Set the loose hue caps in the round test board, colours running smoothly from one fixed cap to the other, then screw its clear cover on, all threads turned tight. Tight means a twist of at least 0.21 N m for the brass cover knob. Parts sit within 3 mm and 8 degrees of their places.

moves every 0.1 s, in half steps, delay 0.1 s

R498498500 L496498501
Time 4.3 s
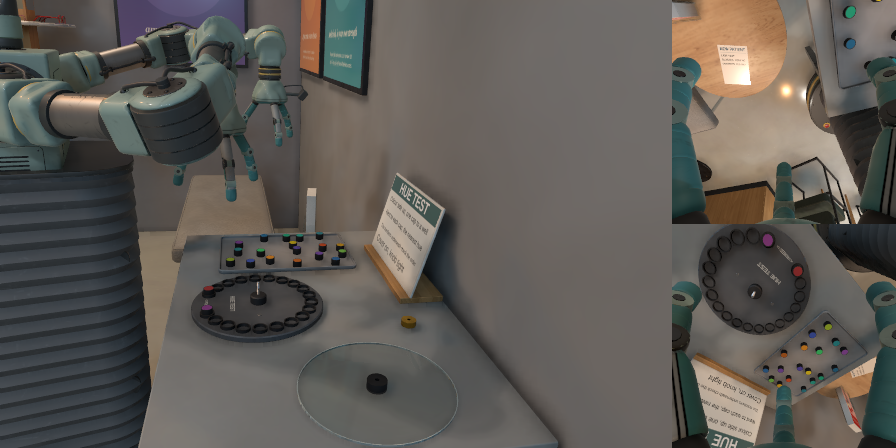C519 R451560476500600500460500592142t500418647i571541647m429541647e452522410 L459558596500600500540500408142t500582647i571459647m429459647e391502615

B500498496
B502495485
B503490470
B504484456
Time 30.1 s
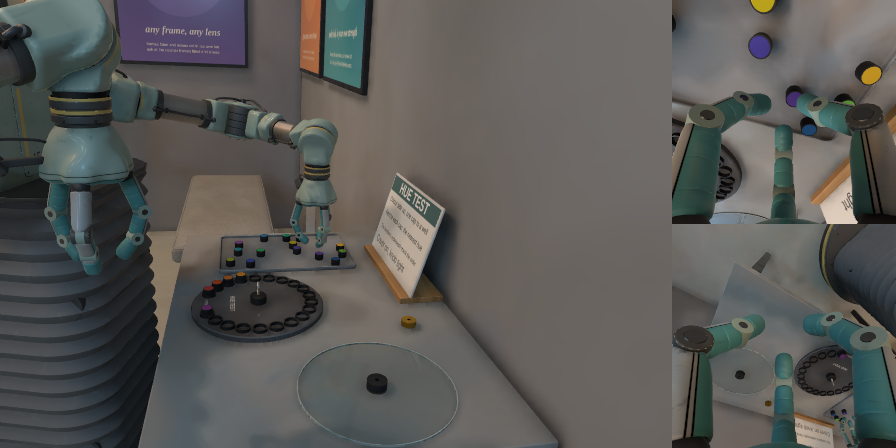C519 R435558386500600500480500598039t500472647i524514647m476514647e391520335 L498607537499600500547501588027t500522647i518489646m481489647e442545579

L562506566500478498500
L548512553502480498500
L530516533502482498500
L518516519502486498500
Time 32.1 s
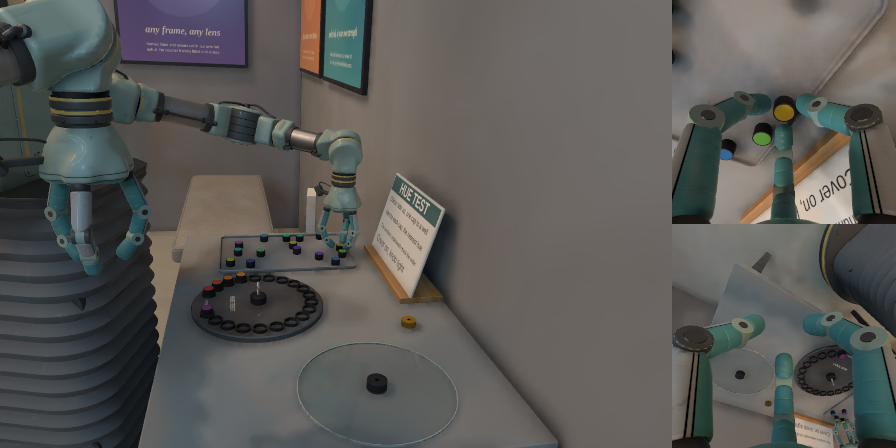C519 R435558386500600500480500598039t500472647i524514647m476514647e391520335 L510616549500600500531500595023t500518647i517490647m483490647e444548574

Lt500496500i495503500m504503500
L498496500t500496498i495503497m505503498
L496482499t500492496i490506494m510505495
L493466495500502500500t500490495i487507493m512507493
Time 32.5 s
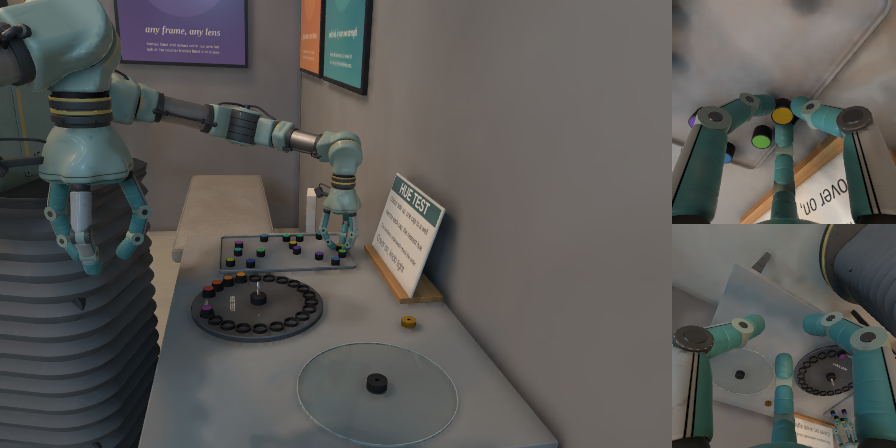C519 R435558386500600500480500598039t500472647i524514647m476514647e391520335 L510616549500600500531500595017t500515646i515491646m485492647e444548574

L479450481500508500500m512507493
L461444462500518500500t500490495i487507493m512507493
L438454438500528500500
L423466416500536500500
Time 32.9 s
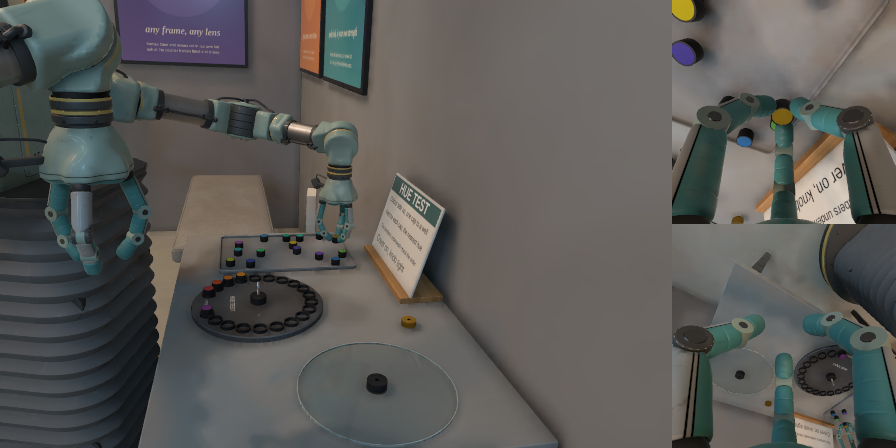C519 R435558387500600500480500598039t500472647i524514647m476514647e391520335 L505608543500600500539500592015t500514646i515492646m486492646e443544578

L411482406500542500500
L408492400500546500500
L408496400498548500500
L408498400498548502500
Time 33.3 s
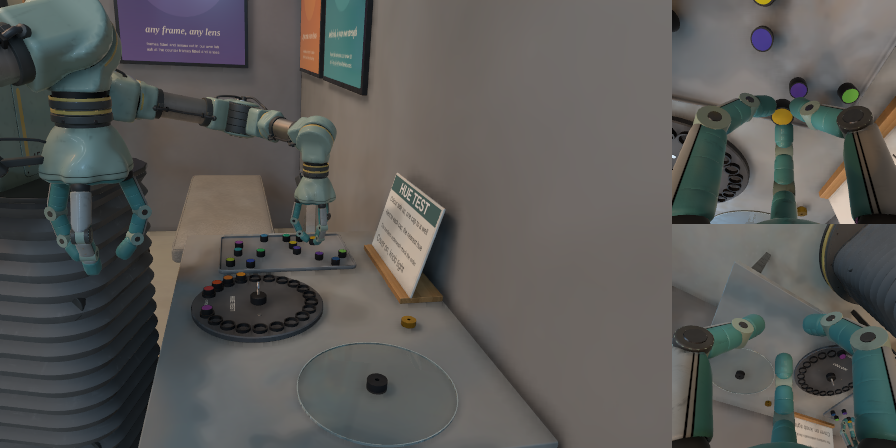C519 R435558386500600500480500598039t500472647i524514647m476514647e391520335 L490606527501600500561499579015t500514646i515492646m486492646e442544579

L408498400498548502500
L408498402500548502500
L411500408500546500500
L418502415500542500500
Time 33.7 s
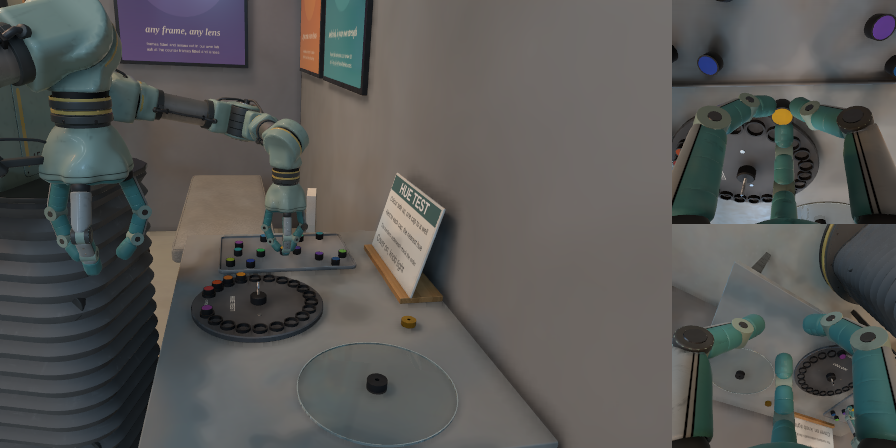C519 R435558386500600500480500598039t500472647i524514647m476514647e391520335 L474606510500600500581499559015t500514646i515492646m486492646e445546574

L431508429498536500500
L445516442498530502500
L463520464500520502500
L478518479
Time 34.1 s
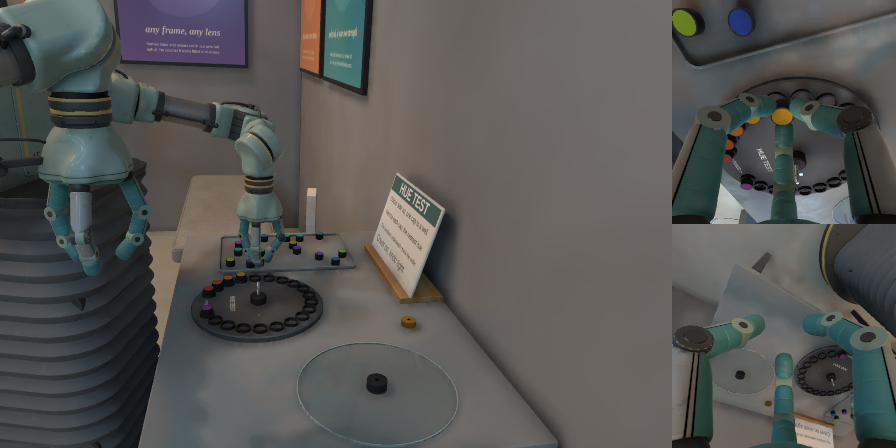C519 R435558386500600500480500598039t500472647i524514647m476514647e391520335 L464608499500600500591500543015t500514646i515492646m486492646e448548567

L490512492500504500500
hold
hold
hold
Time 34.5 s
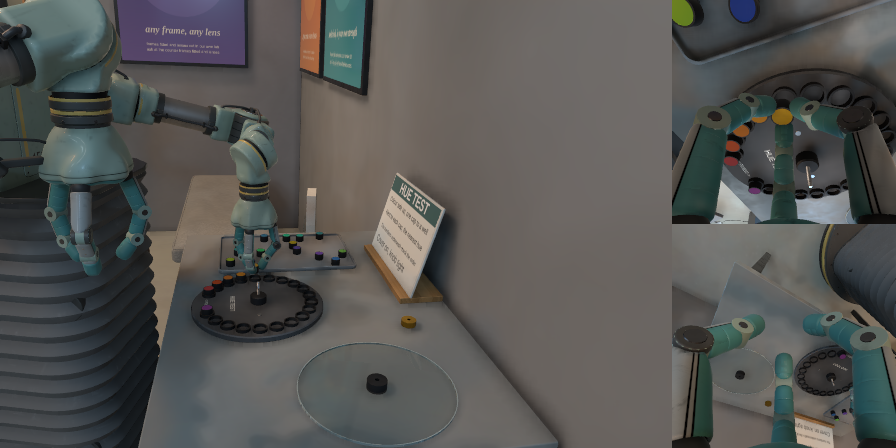C519 R435558386500600500480500598039t500472647i524514647m476514647e391520335 L463610498500600500591500541015t500514646i515492646m486492646e448549566

hold
hold
L498498502
L499498504
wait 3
L500508500
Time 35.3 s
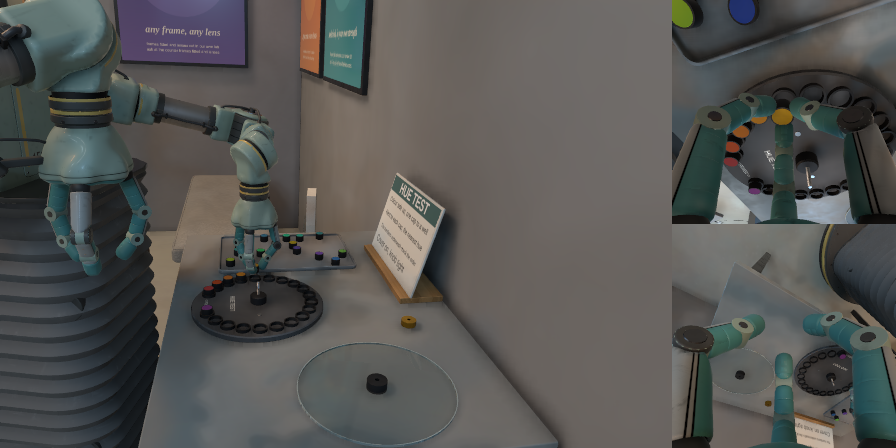C519 R435558386500600500480500598039t500472647i524514647m476514647e391520335 L463610498500600500591500541015t500514646i515492646m486492646e448549566

L500516500
L500520500
L500518502
hold
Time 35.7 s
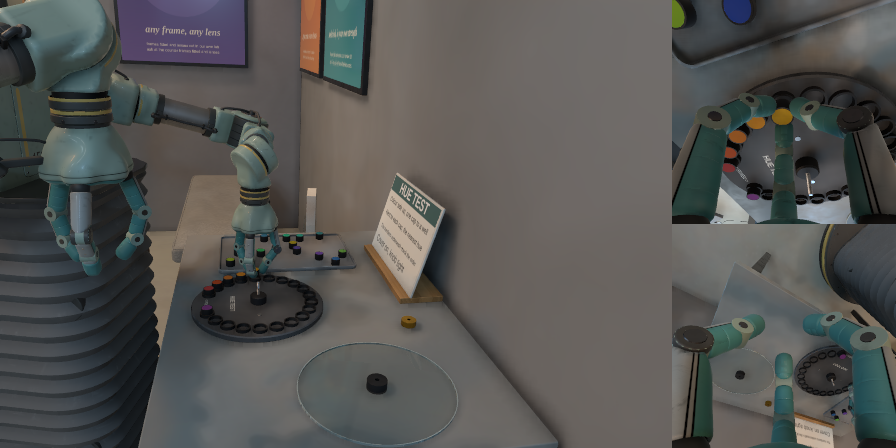C519 R435558386500600500480500598039t500472647i524514647m476514647e391520335 L464613498500600500591500541015t500514646i515492646m486492646e447551566

hold
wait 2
L498500500t500495498i493503497m506504497
Lt500499500i499500500m501500500
Lt500502500i501499500m499499500
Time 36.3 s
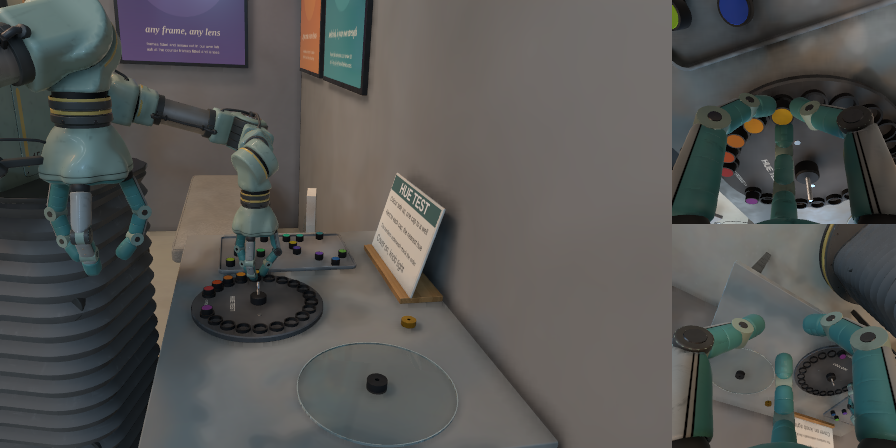C519 R435558386500600500480500598039t500472647i524514647m476514647e391520335 L464614498500600500591500541016t500514646i515491646m486492646e447551566

L498498502t500503500i502499500m498499500
L498486502t500505500i503499499m497499499
L499472508
L507462529500502500500t500504500m498499500
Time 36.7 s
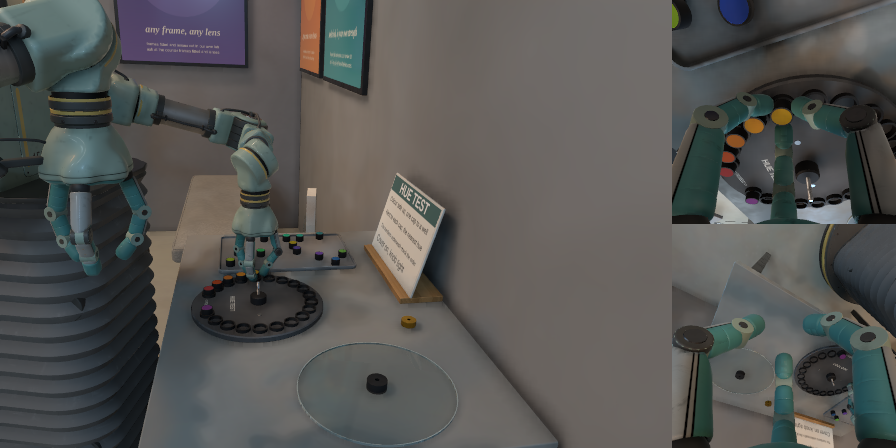C519 R435558386500600500480500598039t500472647i524514647m476514647e391520335 L464613498500600500591500541022t500518646i517490646m483490646e448551566

L516462558500506500500i501499500
L525472587500508500500m499499501
L531482606498512500500t500501501
L532492616500514500500i500500501
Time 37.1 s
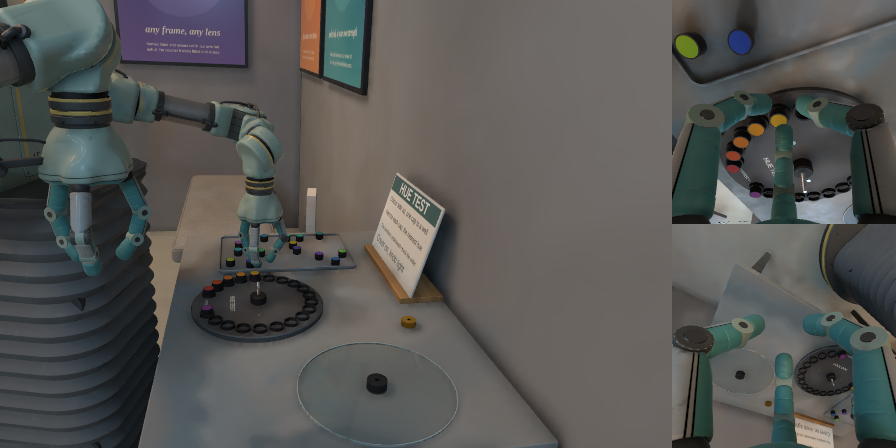C519 R435558386500600500480500598039t500472647i524514647m476514647e391520335 L467608508500600500593500538026t500521646i519489646m482489646e443545576

L533496620500516500500
L533498620500516500500
L535498618500516498500
L534500612500516498500
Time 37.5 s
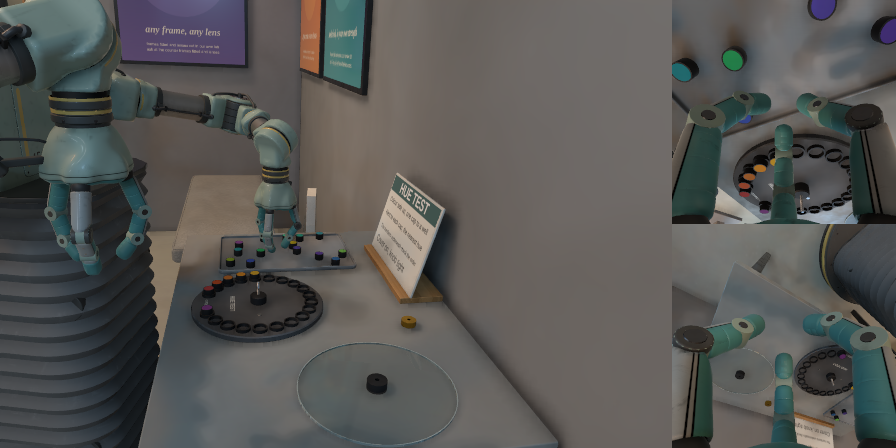C519 R435558386500600500480500598039t500472647i524514647m476514647e391520335 L473607528500600500596500529027t500522647i519489647m481489647e435541589

L530502604500516500500
L524508589500516500500
L518514570500514500500
L512518547502512500500
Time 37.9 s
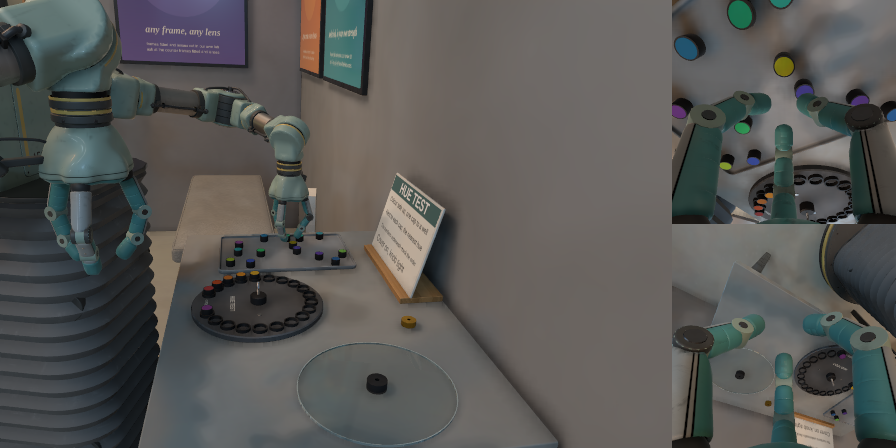C519 R435558387500600500480500598039t500472647i524514647m476514647e391520335 L478608545500600499598500520027t500522647i519489647m481489647e429539595

L507516527502510500500
L502510512
hold
hold
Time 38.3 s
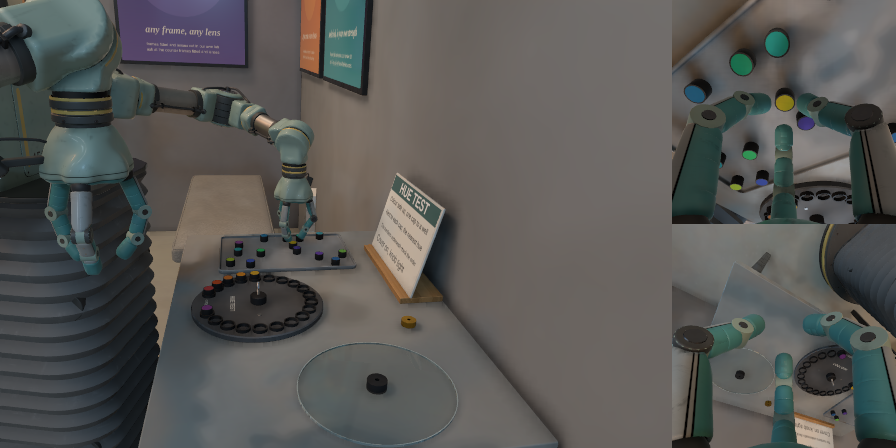C519 R435558387500600500480500598039t500472647i524514647m476514647e391520335 L480611550500600500599500514027t500522647i519489647m481489647e428540596

hold
hold
hold
L498496498
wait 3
L500510498500508498500
L500522498500514498500
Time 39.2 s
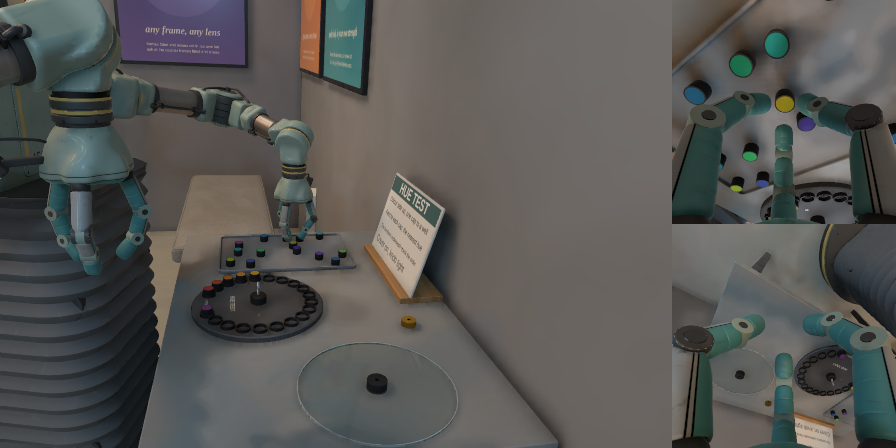C519 R435558387500600500480500598039t500472647i524514647m476514647e391520335 L480611550500600500599500514027t500522647i519489647m481489647e428540596

L500528500500514500500
L498524500t500495500i496502500m504502500
L498514500t500494500i495503500m504503500
L498508500t500494500m504503500
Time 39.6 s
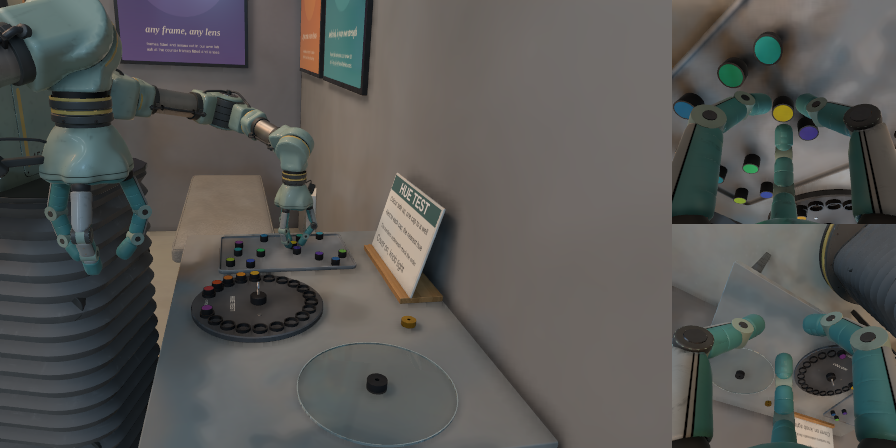C519 R435558387500600500480500598039t500472647i524514647m476514647e391520335 L480616549500600500600500507021t500518647i516490647m484490647e428542595

Lt500498499i497501499m502501499
L498496500t500495497i493504496m507504496
L498484500t500491495i488507493m512507493
L497468496t500489495i487508493m513508493
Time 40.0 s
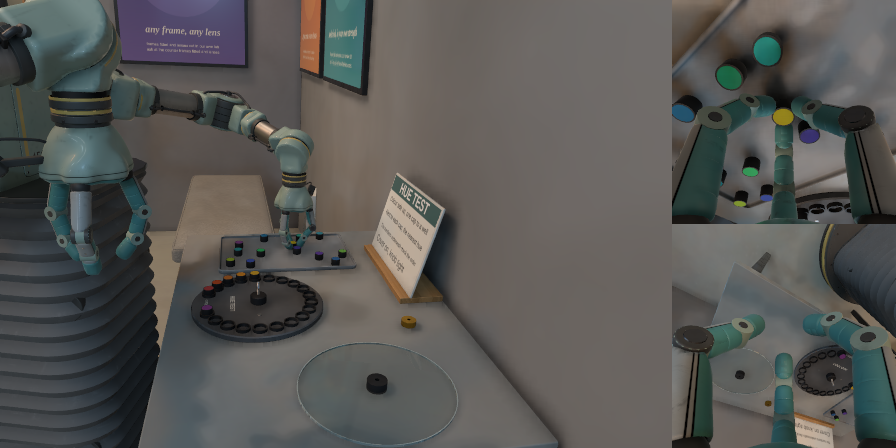C519 R435558387500600500480500598039t500472647i524514647m476514647e391520335 L480616549500600500600500507016t500516646i514492646m485492646e428542595

L494452479
L490446453500498500500
L485452423i487507493
L481464400500496500500
